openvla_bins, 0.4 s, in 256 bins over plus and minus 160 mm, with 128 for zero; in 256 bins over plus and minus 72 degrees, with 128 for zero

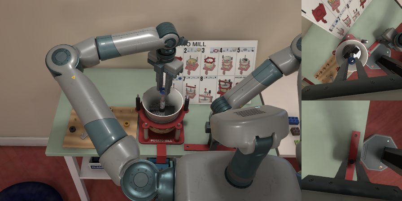R 257 197 1305, -1 65 76, -3 76 -65, 30. L 50 -43 1202, -1 65 76, 76 50 -42, 27. Base. Camera 1131, 1 -65 -76

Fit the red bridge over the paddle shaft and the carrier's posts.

128 128 128 128 128 128 35 128 133 134 128 128 128 36 128 128 128
